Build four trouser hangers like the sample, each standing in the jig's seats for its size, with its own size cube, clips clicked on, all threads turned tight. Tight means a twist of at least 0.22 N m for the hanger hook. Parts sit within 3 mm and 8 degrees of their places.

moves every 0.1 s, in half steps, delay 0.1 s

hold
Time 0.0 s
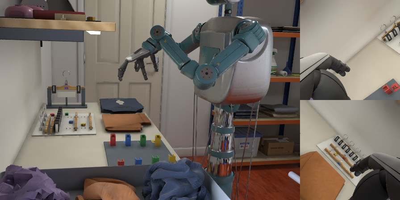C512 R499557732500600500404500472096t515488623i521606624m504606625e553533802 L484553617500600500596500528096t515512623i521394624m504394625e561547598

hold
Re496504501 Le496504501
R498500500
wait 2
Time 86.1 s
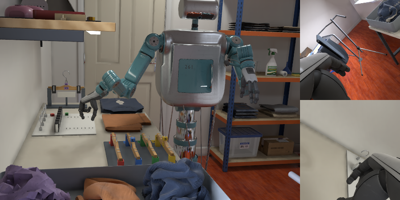C512 R428605634496600503404495528020t516522624i515572625m506543574e471580693 L613570611500600500485500599096t515512623i521394624m504394625e635569684

R415508577502512502500
R415506579502512504500
R418508581501512504500
R420508585500512502500e473492554
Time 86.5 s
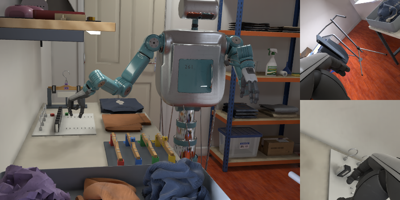C512 R410607651495600504407494536020t516522624i515572625m506543574e465580704 L613570611500600500485500599096t515512623i521394624m504394625e635569684

R424508588500512502500e475490554
R427506590500514502500e480492551
R431506591500514502500e484494548
R433508593502512504500
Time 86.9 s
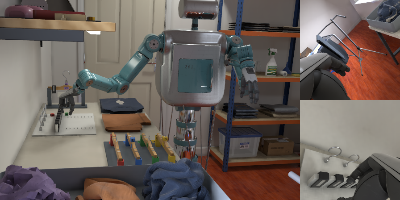C512 R394609669494600504411493545020t516522624i515572625m506543574e460578715 L613570611500600500485500599096t515512623i521394624m504394625e635569684

R436508597502512504500
R438510599502514502500
R442510600500516502500
R444508600501516504500
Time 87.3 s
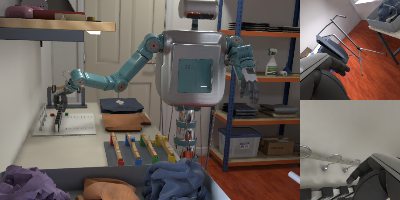C512 R381610690494600506415491553020t516522624i515572625m506543574e457577724 L613570611500600500485500599096t515512623i521394624m504394625e635569684

R444510602502516504500e486484536
R444510602502518504500e484480532
R446510602501520504500e483478524
R448512601501522504500e482478518
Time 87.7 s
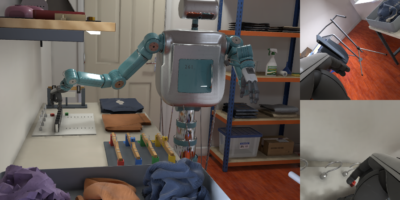C512 R371612708493599507422490561020t516522624i515572625m506543574e455573731 L613570611500600500485500599096t515512623i521394624m504394625e635569684

R454514597502522504500
R465518587502524504500
R470526568502518504500
R472540548500510502500
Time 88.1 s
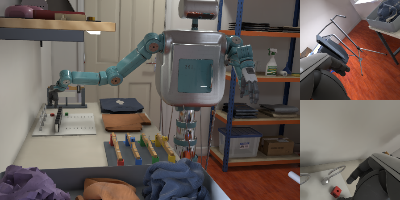C512 R361616730492599509434488574020t516522624i515572625m506543574e451569733 L613570611500600500485500599096t515512623i521394624m504394625e635569684

R477536527
R489520511
R498504502
hold
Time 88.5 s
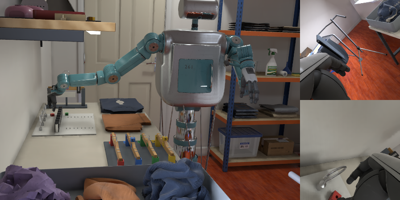C512 R357621736492599509436488576020t516522624i515572625m506543574e447566731 L613570611500600500485500599096t515512623i521394624m504394625e635569684

hold
R502520500502498502500
R502538500504496501500
R502542500
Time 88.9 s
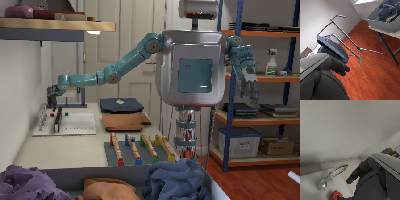C512 R357624736491599510436486575020t516522624i515572625m506543574e448566731 L613570611500600500485500599096t515512623i521394624m504394625e635569684

R500534498
R500520500
hold
hold
